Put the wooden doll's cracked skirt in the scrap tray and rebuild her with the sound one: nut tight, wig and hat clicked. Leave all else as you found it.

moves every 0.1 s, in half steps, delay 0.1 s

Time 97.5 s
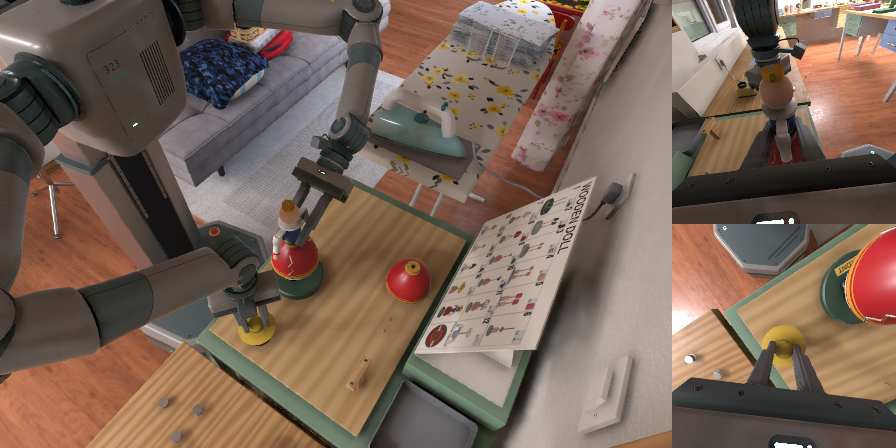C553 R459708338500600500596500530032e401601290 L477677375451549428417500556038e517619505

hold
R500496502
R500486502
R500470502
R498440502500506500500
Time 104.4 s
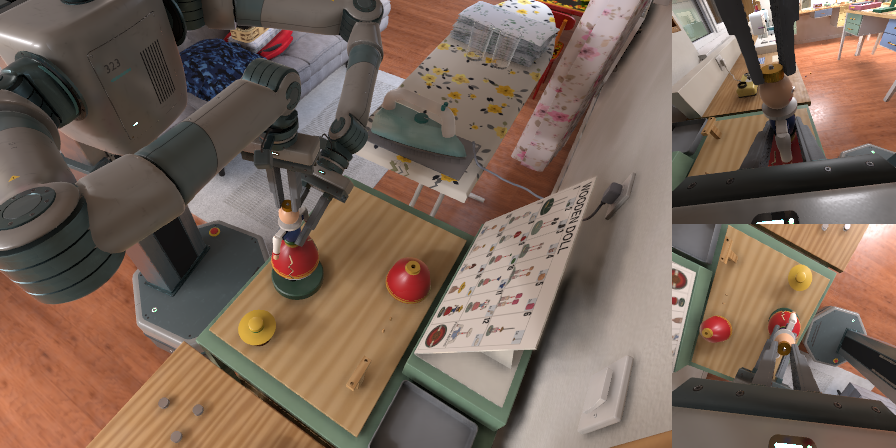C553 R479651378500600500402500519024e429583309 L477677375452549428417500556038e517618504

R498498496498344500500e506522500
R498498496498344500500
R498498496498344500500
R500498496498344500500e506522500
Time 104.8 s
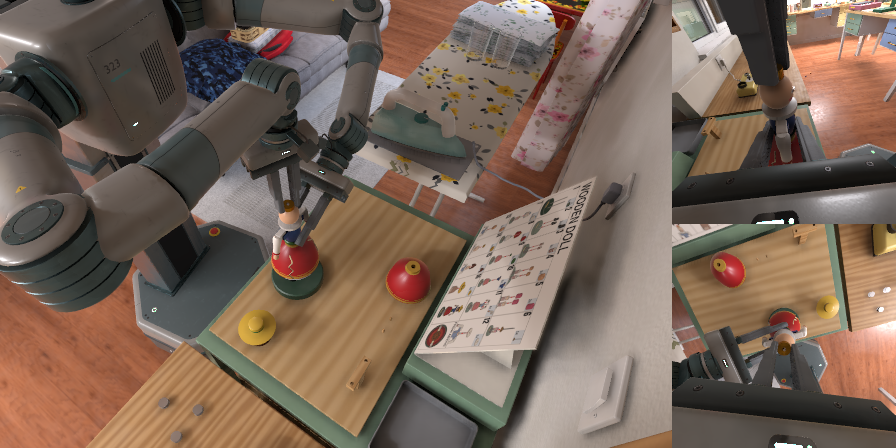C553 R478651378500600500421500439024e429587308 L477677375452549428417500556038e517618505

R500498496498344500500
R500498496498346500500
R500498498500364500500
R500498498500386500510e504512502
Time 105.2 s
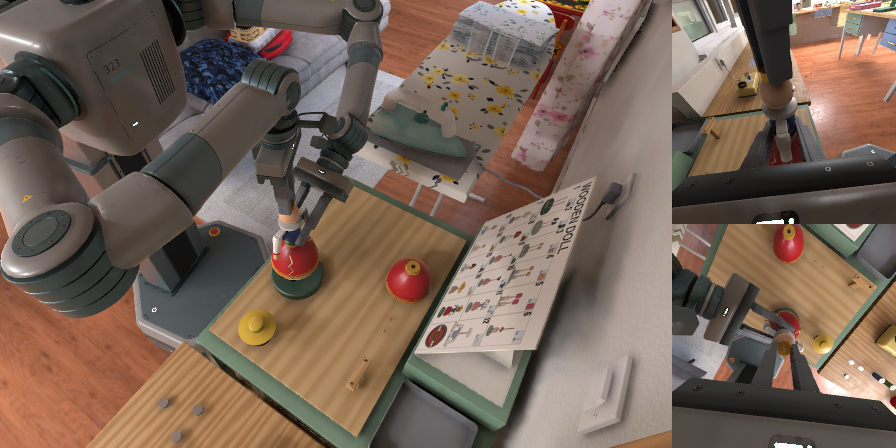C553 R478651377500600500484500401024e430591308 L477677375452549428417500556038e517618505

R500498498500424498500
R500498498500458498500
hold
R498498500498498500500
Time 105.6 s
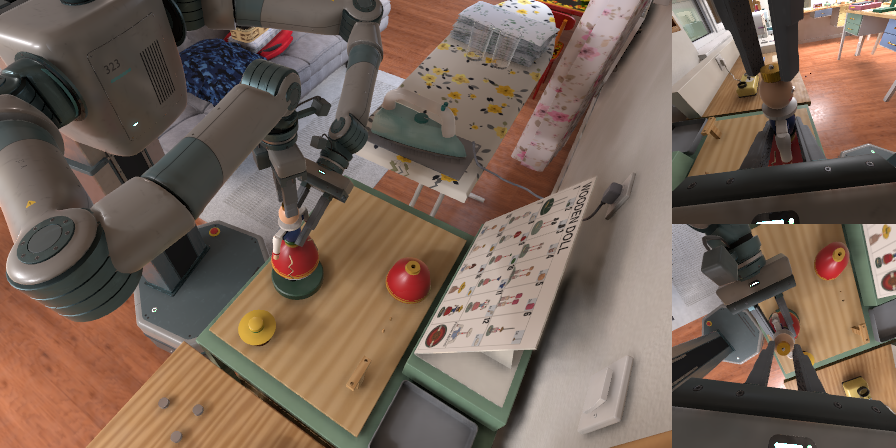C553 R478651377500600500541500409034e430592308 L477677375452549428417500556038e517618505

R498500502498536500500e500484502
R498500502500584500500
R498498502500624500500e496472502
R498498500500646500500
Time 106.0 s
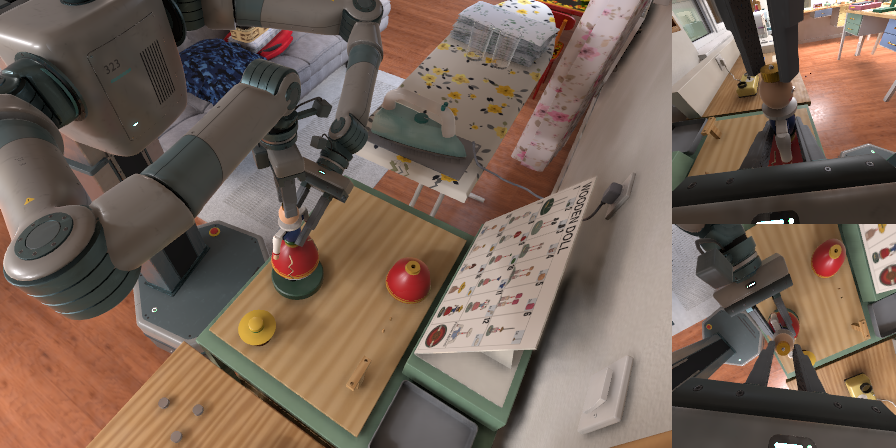C553 R478651377500600500537500407034e430590308 L477677375452549428417500556038e517618505

R498498500500652500500
R498498500500654500500e496476502
R498498502502656500500
R498498500500656500500
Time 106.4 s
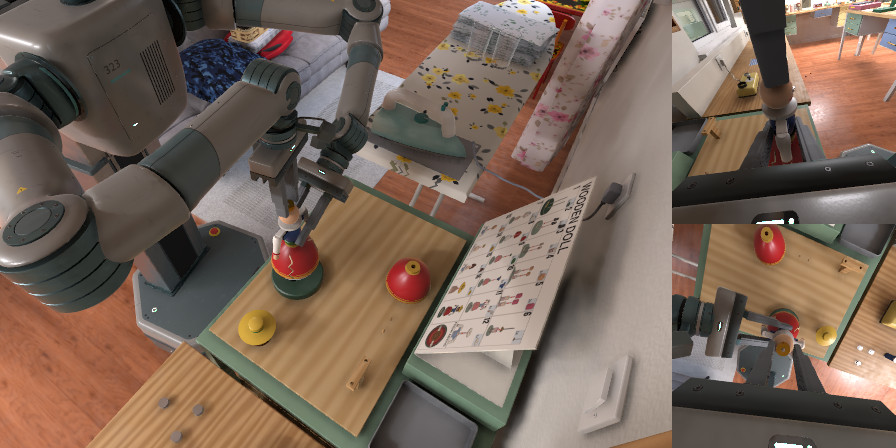C553 R478651377500600500453500412034e429586308 L477677375452549428417500556038e517618505

R498498502500656498500e496476502
R498500500500656500500
R498498502500656498500
R498498500500656500500e496474504
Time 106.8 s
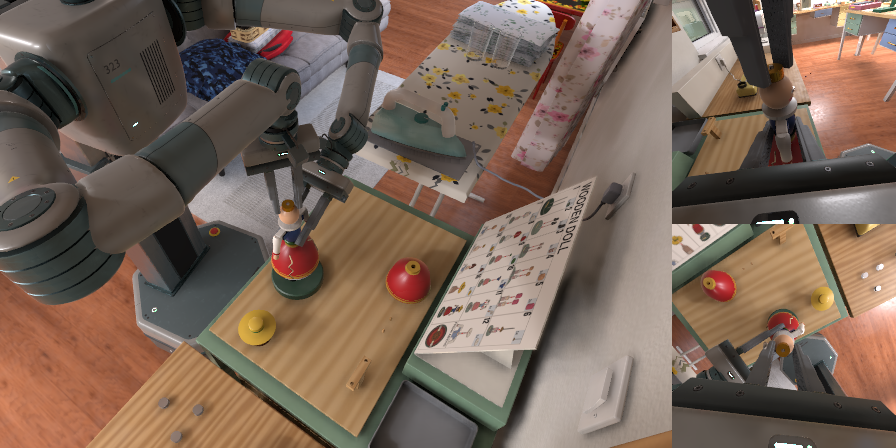C553 R478651377500600500403500477034e429582309 L477677375452549428417500556038e517618505

R498498500500656500500
R500498500500656500500
R498500500500656498500e494472506
R498498502500656498500
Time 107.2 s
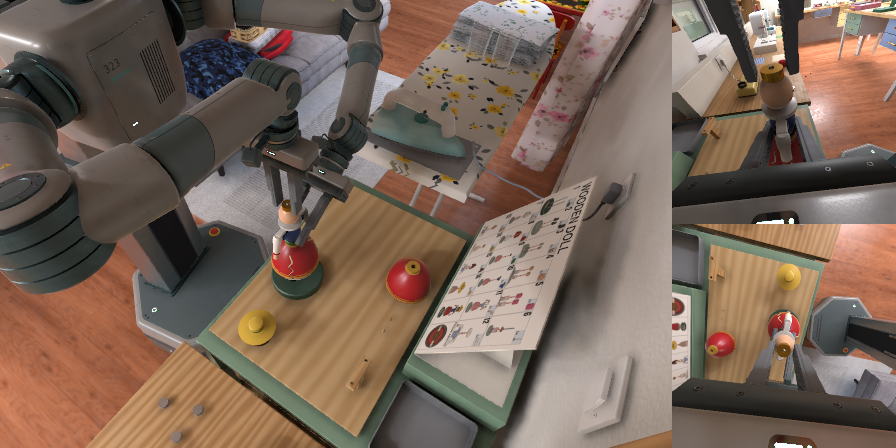C553 R478651377499600500419500558034e428578310 L477677375452549428417500556038e517618505

R498498502500656498500
R498498502500656500500e496470508
R498498500500656500500
R498498500500656500500
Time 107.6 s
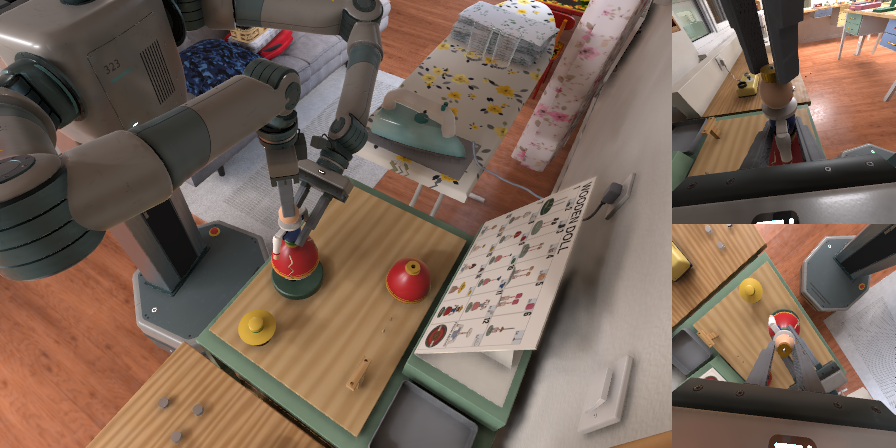C553 R478651377500600500490500600034e427573311 L477677375452549428417500556038e517618505

R498498500500656500500e494466510
R498498500500656498500
R498498500500656500500
R498500500500658500500e495448524
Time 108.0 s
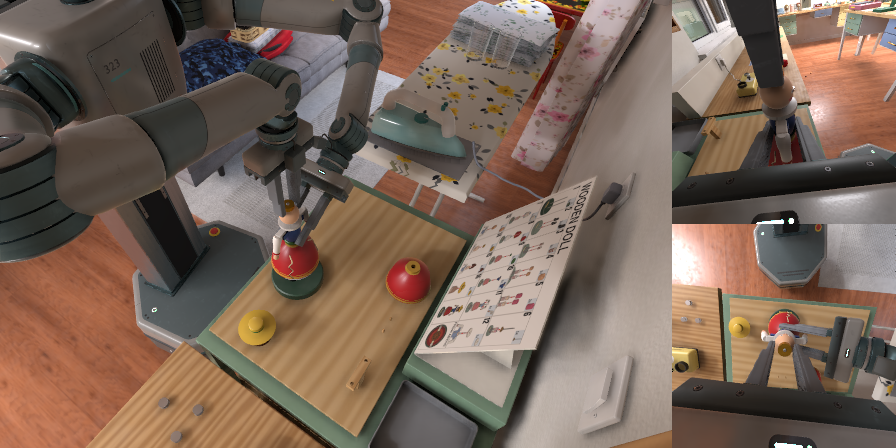C553 R478651377500600500569500573034e426568312 L477677375452549428417500556038e517618505

R498498500500658500500
R500498500500644500500
R498498500500620500480
R498498500500582500500
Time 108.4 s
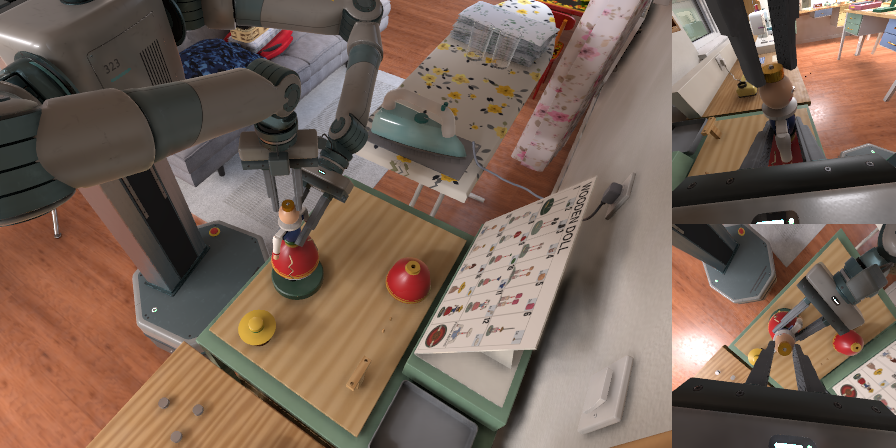C553 R478651377500600500600500506034e425559316 L477677375452549428417500556038e517618505

R498498500500546500500
hold
hold
hold
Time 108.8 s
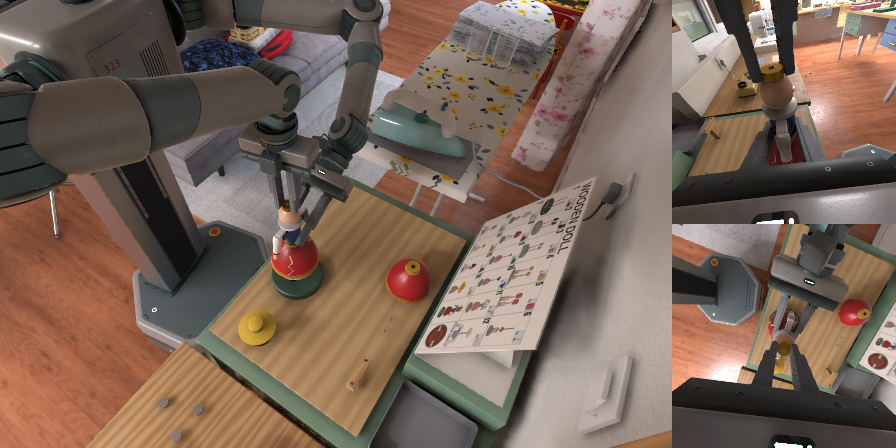C553 R479651377500600500592500462024e424557317 L477677375452549428417500556038e517618505

hold
R498498500500450500500e504512496
R498498500500400500500
R498498500500360500500
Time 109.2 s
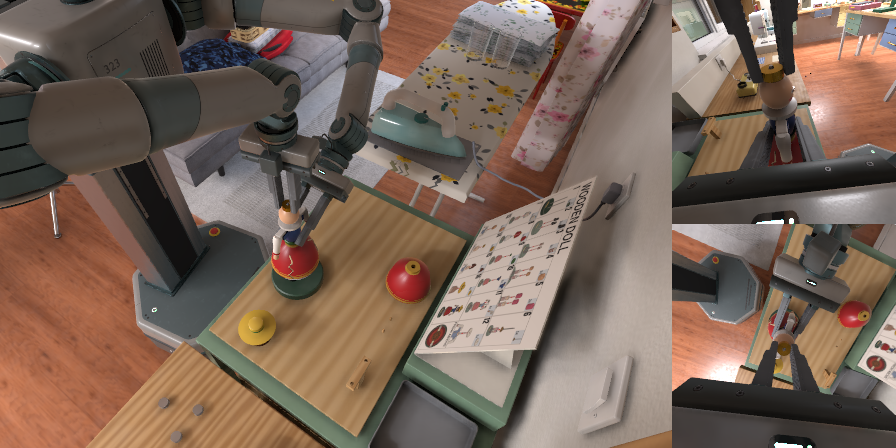C553 R479651377500600500596500472024e424557317 L477677375452549428417500556038e517618505

R498498500500344500500
R496498500500342500500e509546482
R496498500500342500500
R496498500500342500500
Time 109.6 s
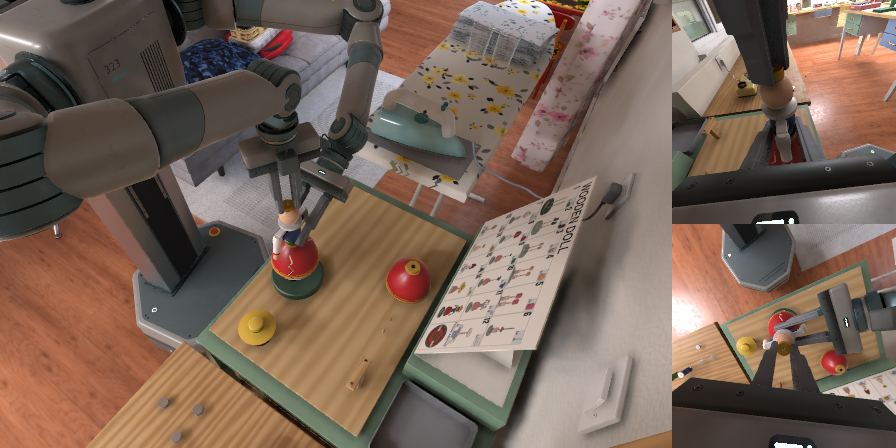C553 R479651377500600500586500551024e425563314 L477677375452549428417500556038e517618505

R496498500500344500500e507538488
R496498500500344500500
R496498500500344500500
R496498498500344500500
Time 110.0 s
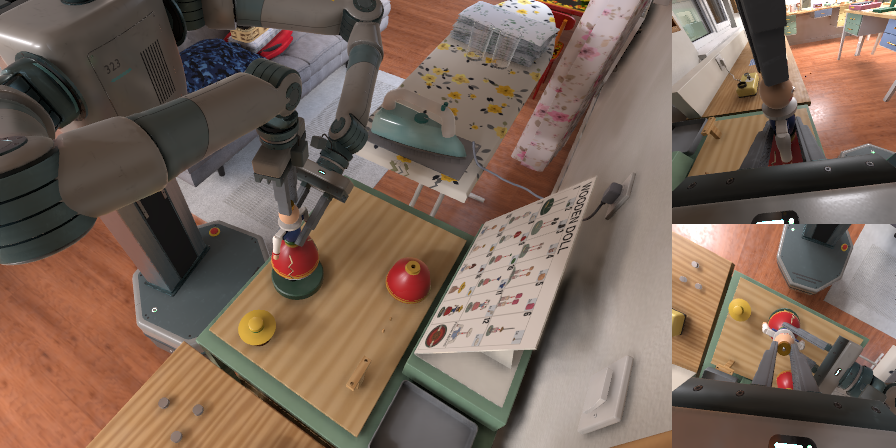C553 R479651377500600500528500596024e426569312 L477677375452549428417500556038e517618505

R494498498500344500500e506536490
R494498498500344500500
R496498498500344500500
R496498496498344500500e508530496
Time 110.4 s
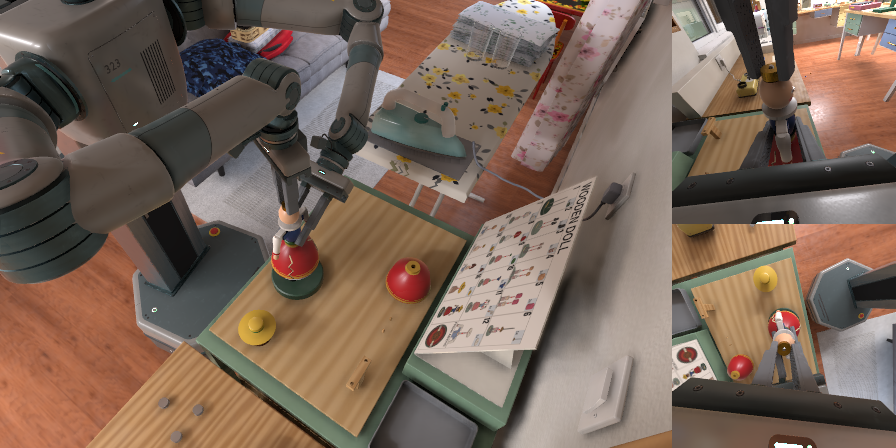C553 R479651378501600500437500578024e427575310 L477677375452549428417500556038e517618504

R496498496498344500500
R496498496498344500500
R496498496498344500500e506524498
R498498496498344500500
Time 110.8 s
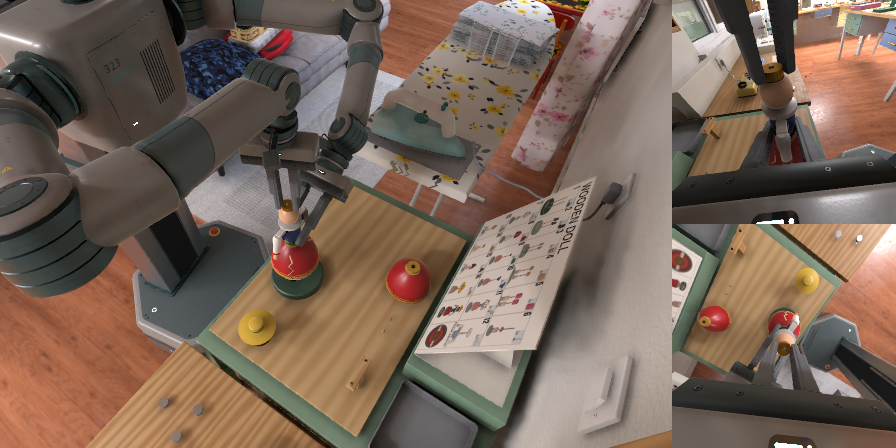C553 R479651378500600501400500504024e428580309 L477677375452549428417500556038e517618504

R498498496498344500500
R498498496498344500500
R498498496498344500500e506526498
R498498496498344500500
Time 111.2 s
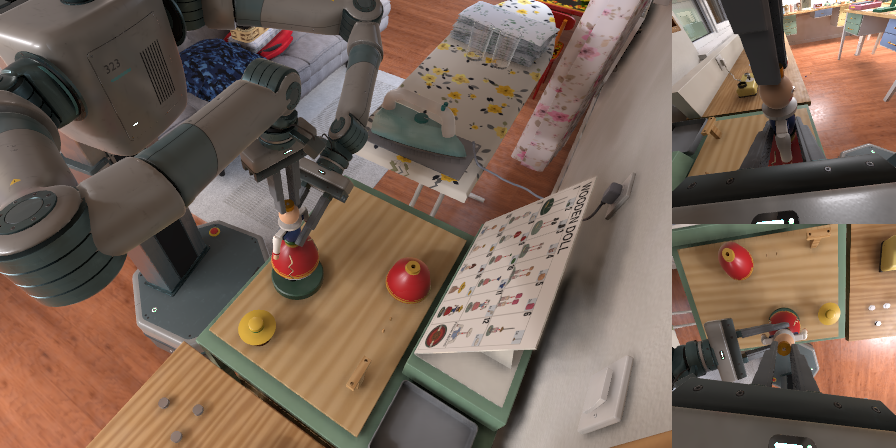C553 R478651378500600501431500428024e429584308 L477677375452549428417500556038e517618504

R500498496498344498500
R500498498500348498500e506524500
R500498498500368498500
R500498498500392500510
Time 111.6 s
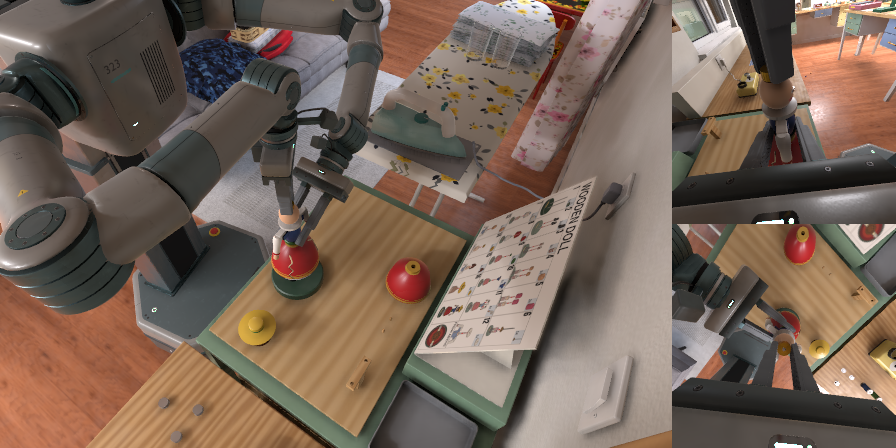C553 R478651377500600500508500400024e429588308 L477677375452549428417500556038e517618505

R500498498500430500500
hold
hold
R498498502500504498500
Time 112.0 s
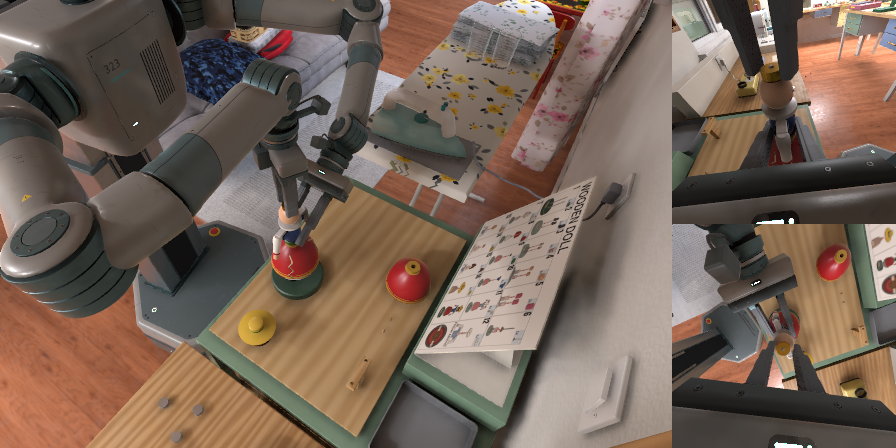C553 R479651377499600500544501410034e430590308 L477677375452549428417500556038e517618505

R498498502500546498500e500488504
R498498500500594500500
R498500500500630500500
R498498500500648500500
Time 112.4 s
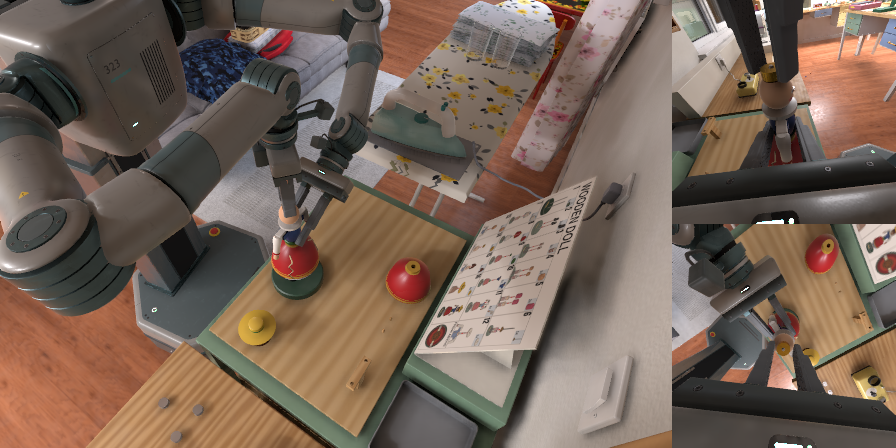C553 R478651377500600500519500402034e430588308 L477677375452549428417500556038e517618505

R498500500500654500500e498478504
R498498502500656500500
R498498502500656500500
R498498502500656500500e496476502
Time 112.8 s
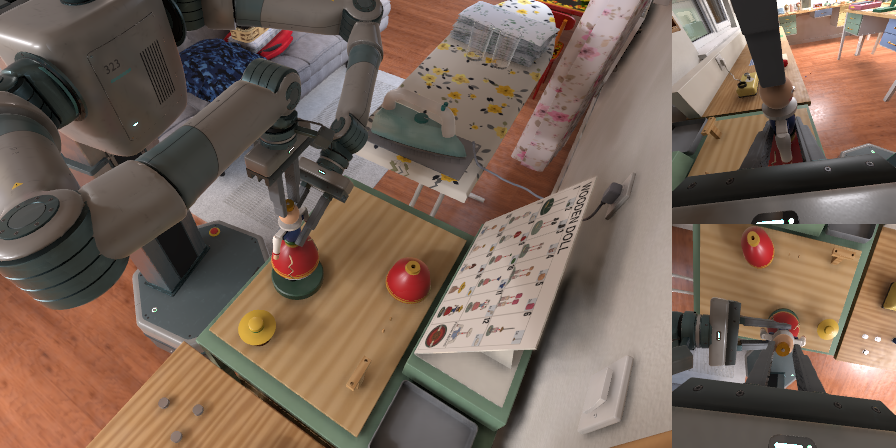C553 R478651377500600500440500420034e429585308 L477677375452549428417500556038e517618505

R498498500500656500500
R498498500500656500500
R498498500500656500500e496476504
R498498500500656498500
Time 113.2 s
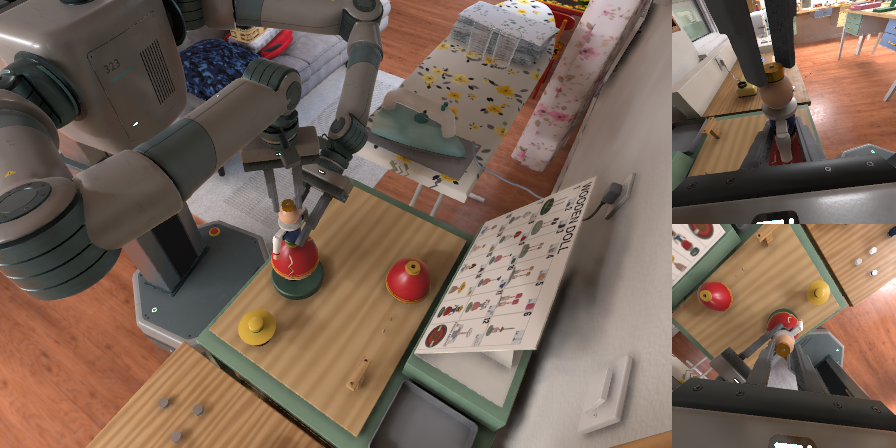C553 R478651377499600500400499492034e429581309 L477677375452549428417500556038e517618505

R498498500500656498500e494470506
R498500500500656498500
R498498502500656500500
R498498502500656500500e496470508
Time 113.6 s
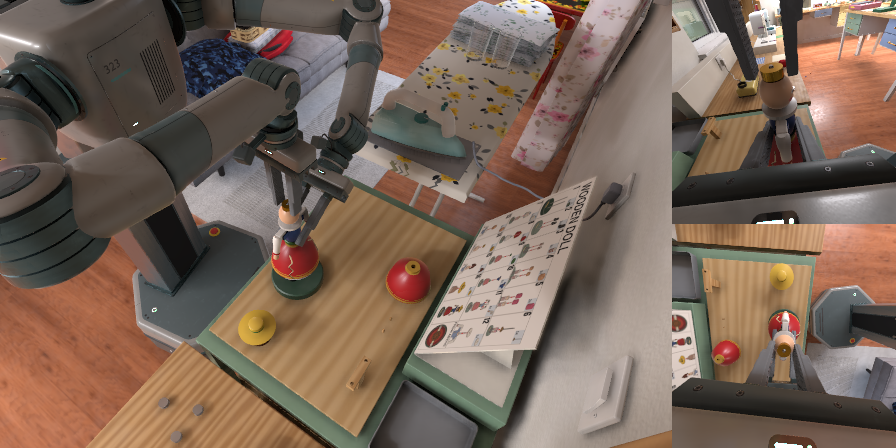C553 R478651377500600500429500570034e427576310 L477677375452549428417500556038e517618505

R498498502500654500500
R498498500500654500500
R498498500500656498500e494466510
R498498500500656500500
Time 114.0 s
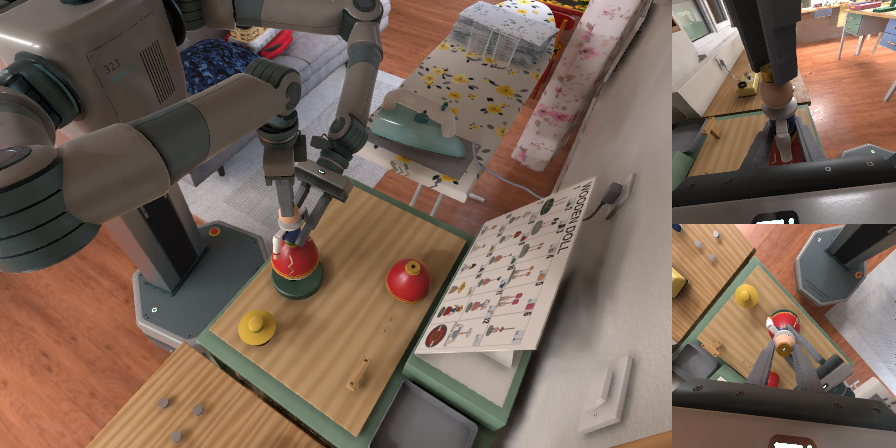C553 R478651377500600500494500600034e427571311 L477677375452549428417500556038e517618505

R500498500500656498500
R498498500500656500500e497464516
R498500500500656500500
R498498500500658500500
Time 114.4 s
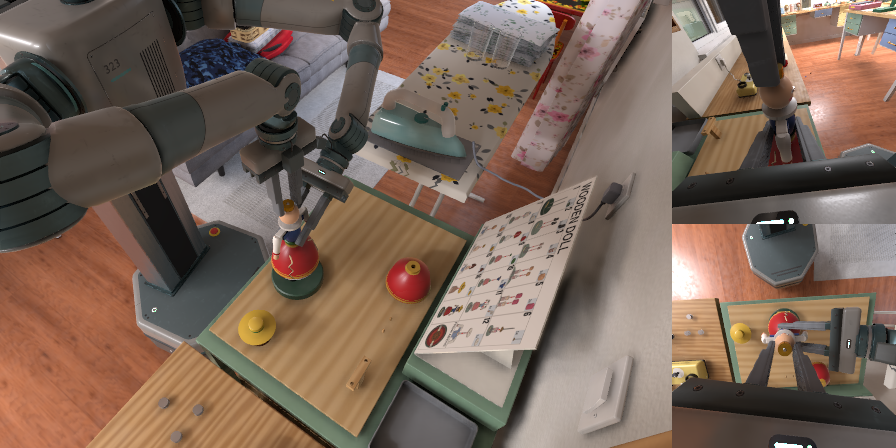C553 R478651377500600500579500562034e426566313 L477677375452549428417500556038e517618505

R498498500500658500500e497460522
R498498500500640500500
R498498500500614500481
R498498500500574500500
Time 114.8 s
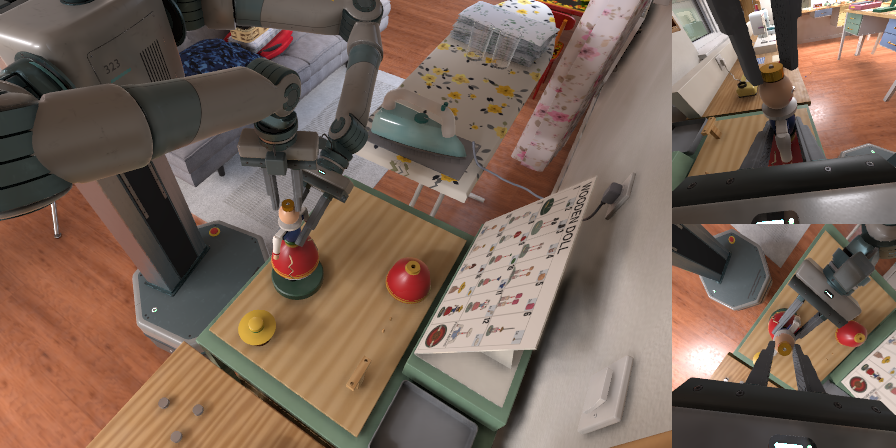C553 R478651377500600500599500485034e425559316 L477677375452549428417500556038e517618505

R498498500500540500500
hold
hold
hold
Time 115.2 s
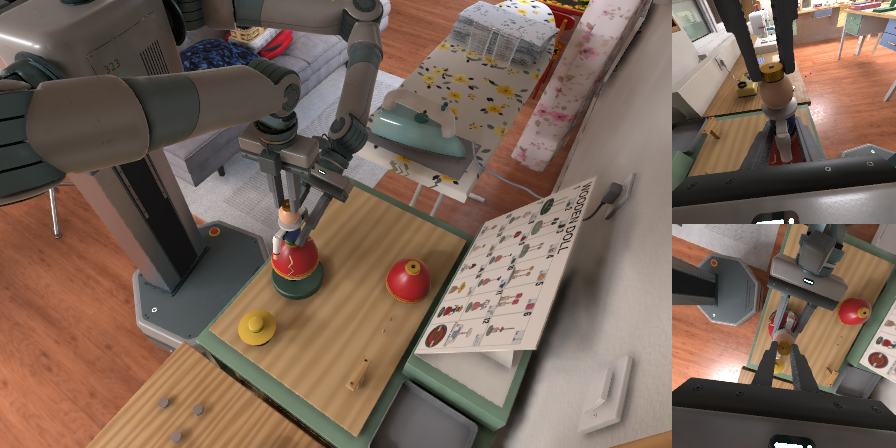C553 R478651377500600500592500461024e424557317 L477677375452549428417500556038e517618505

hold
R498498500500450500500
R498498500500400500500
R498498500500360500500e509540482
R498498502500344500500
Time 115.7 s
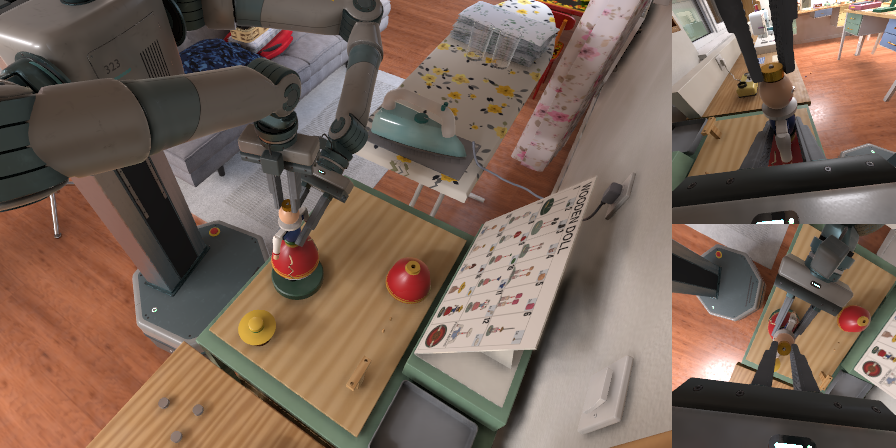C553 R479651377500600500596500472024e424558316 L477677375452549428417500556038e517618505

R496498502500342500500
R496498502500342500500
R496498500500342500500e507542486
R496498500500344500500
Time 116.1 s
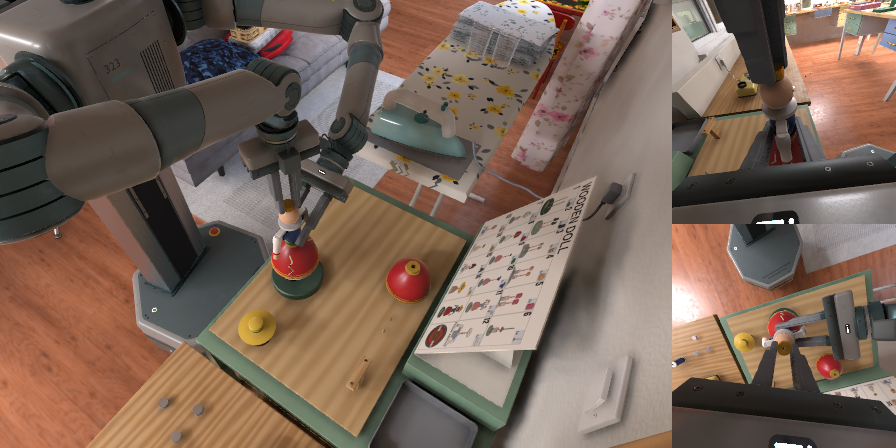C553 R479651377500600500580500560024e426565313 L477677375452549428417500556038e517618505

R494498500500344500500
R494498500500344500500
R494498498500344502500e508536490
R494498498500344502500
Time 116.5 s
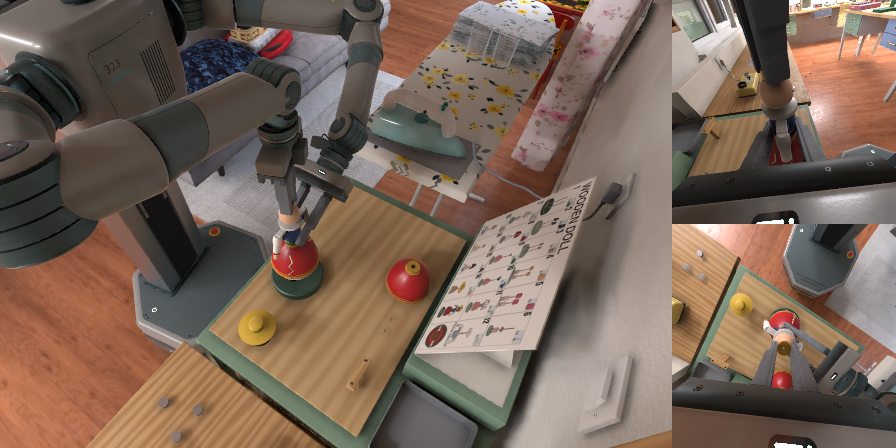C553 R479651377501600500507500600024e427571311 L477677375452549428417500556038e517618505

R494498498498344502500
R494498498498344502500e508532494
R496498496498344500500
R496498496498344500500
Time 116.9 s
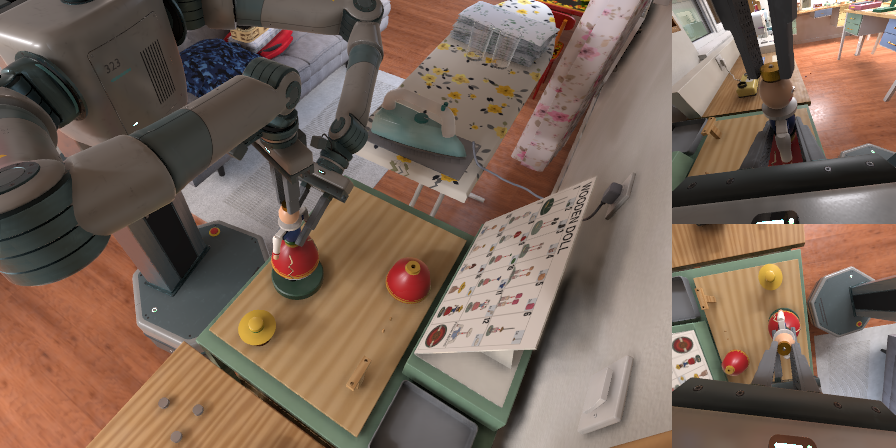C553 R479651378500600500430500571024e428576310 L477677375452549428417500556038e517618504

R496498496498344500500e506528496
R496498496498344500500
R498498496498344500500
R498498496498344500500e506524498
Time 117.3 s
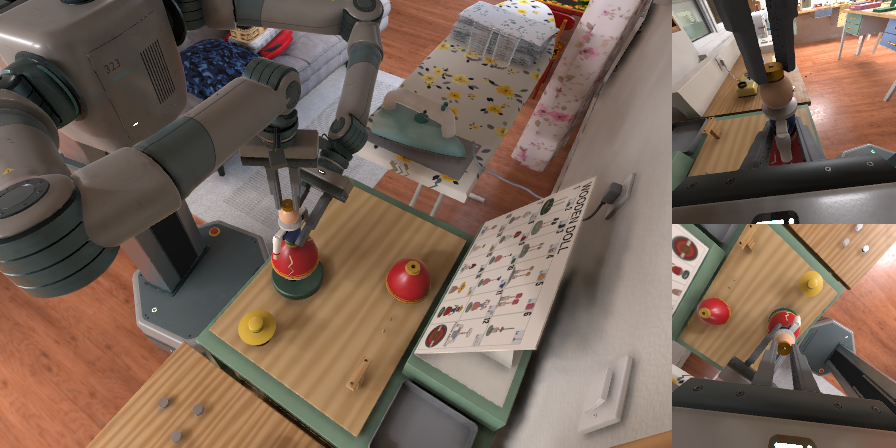C553 R479651378500600501400500504024e428580309 L477677375452549428417500556038e517618504

R498498496498344500500
R498498496498344500500
R500498496498344500500
R500498496500344500500e506522500
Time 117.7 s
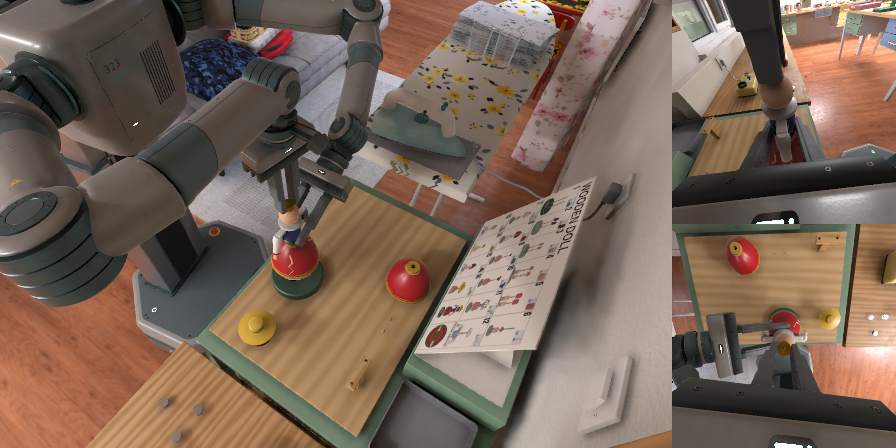C553 R478651378500600500439500421024e429585308 L477677375452549428417500556038e517618504

R500498496500348500500
R500498498500368500500
R500498498500394498510
R500498498500430498509
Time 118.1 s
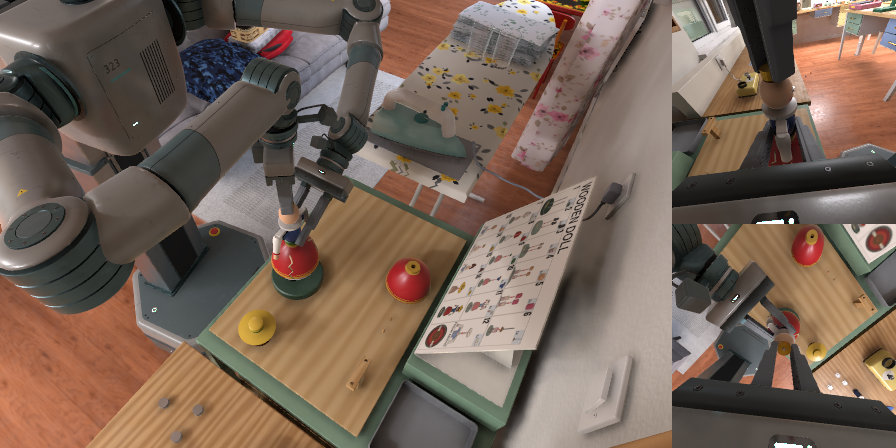C553 R478651377499600500517500401024e430588308 L477677375452550428417500556038e517618505

hold
hold
hold
hold
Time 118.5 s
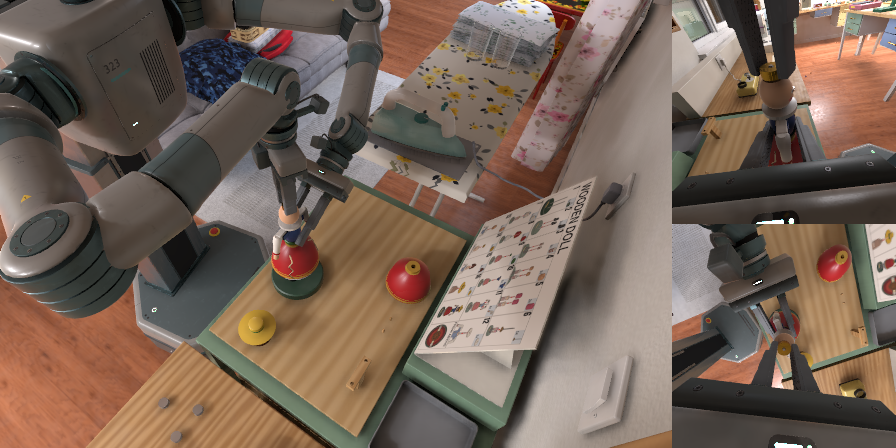C553 R478651377500600500546500411024e430590308 L477677375452550428417500556038e517618505

R498500500500508500500
R498500502500548500500
R498500502500594500500e500486504
R498498502500630500500
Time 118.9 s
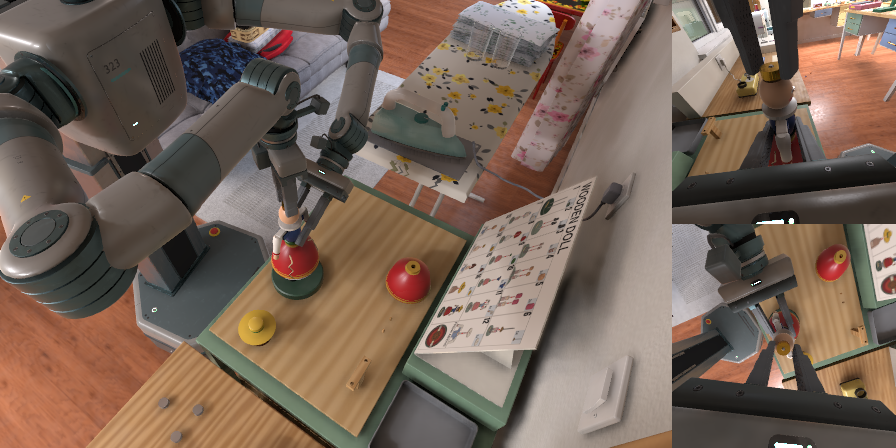C553 R478651377500600500541500409033e430590308 L477677375452550428417500556038e517618505

R498498500500648500500
R498498500500654500500e498476504
R498498500500656500500
R498498500500656500500
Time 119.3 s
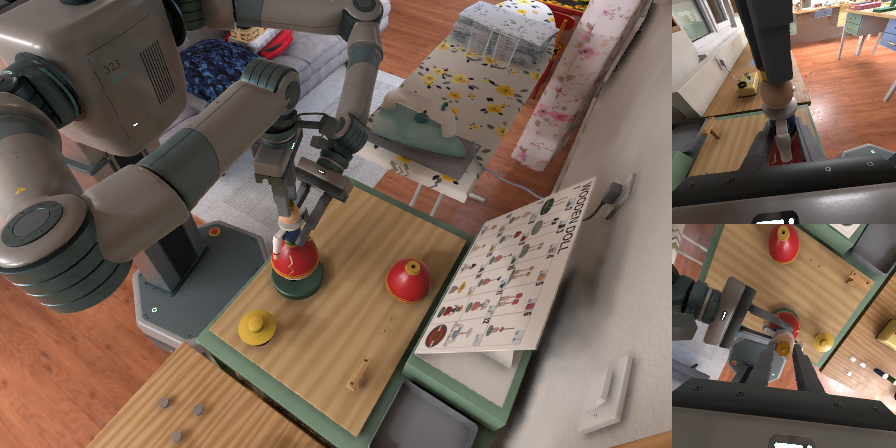C553 R478651377500600500468500405033e429586308 L477677375452549428417500556038e517618505

R498498502500656500500e496478502
R498498500500656500500
R500498500500656500500e496474504
R500498500500656500500
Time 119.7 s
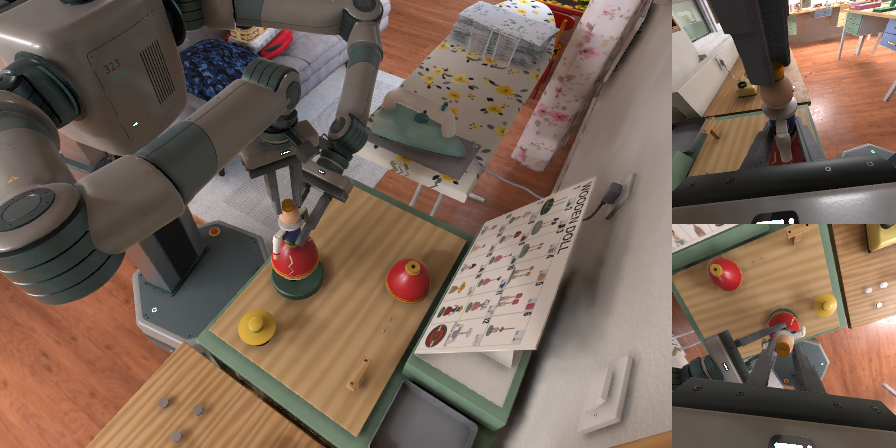C553 R478651377500600500408500461033e429582309 L477677375452550428417500556038e517618505

R498500500500656500500e496472506
R498498502500656498500
R498498502500656498500
R498498502500656498500e494470506
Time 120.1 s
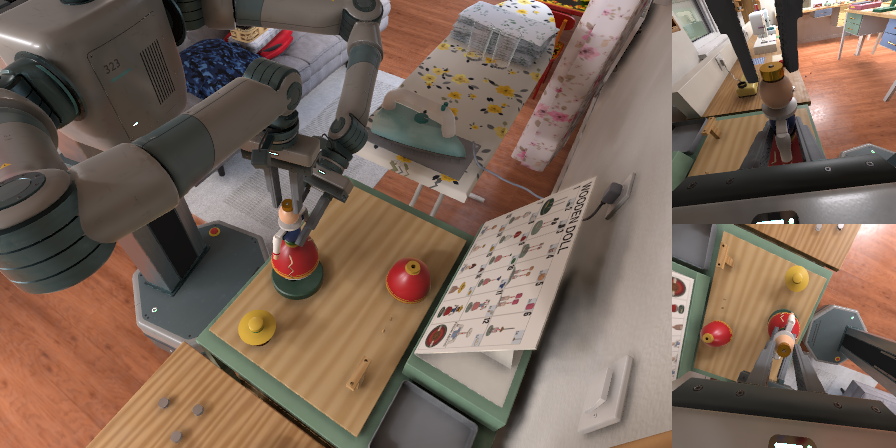C553 R478651377499600500410500544033e428578310 L477677375452549428417500556038e517618505

R498498500500656500500
R498498500500656500500
R498498500500656500500e496468510
R498498500500656500500
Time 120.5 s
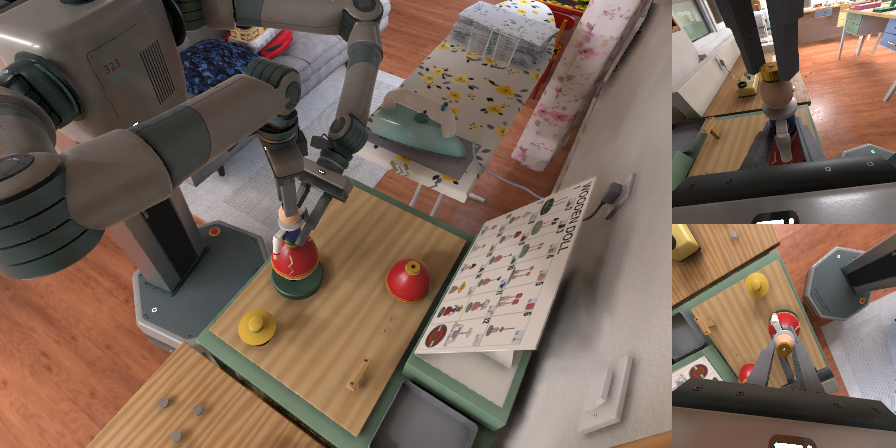C553 R478651377500600500474500597033e427573311 L477677375452550428417500556038e517618505

R498498500500656500500
R498498500500656498500e495466512
R498498500500656498500
R498498500500656500500
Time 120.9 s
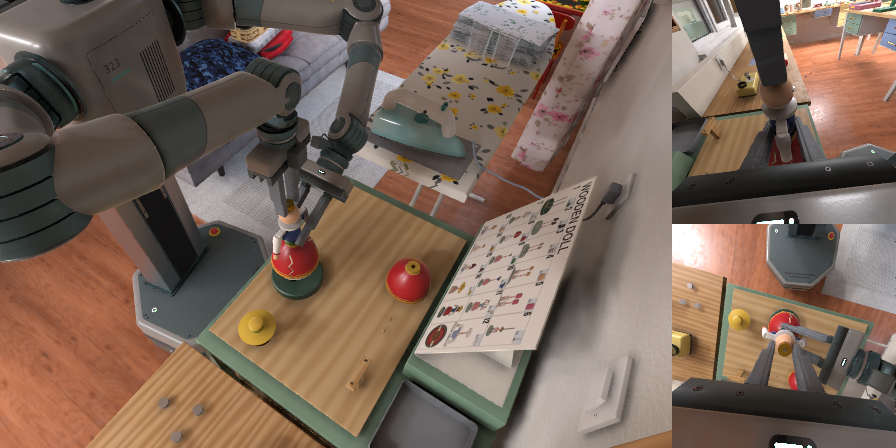C553 R478651377500600500556500583033e426567312 L477677375452550428417500556038e517618505

R498498502500656500500e497460520
R498500500500656500500
R498500500500640500500
R498498500500614500481
